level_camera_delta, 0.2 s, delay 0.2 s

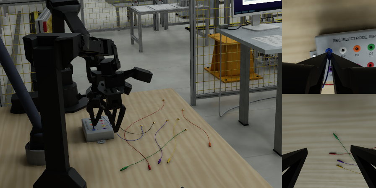R -90 460 1158, 7 100 -3, -20 5 98, 66. L -170 549 1399, -8 100 -1, -5 1 100, 5. Camera 1407, -1 31 95, 100 4 0

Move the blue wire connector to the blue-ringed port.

R500500500500500500500 L500503499500500500495
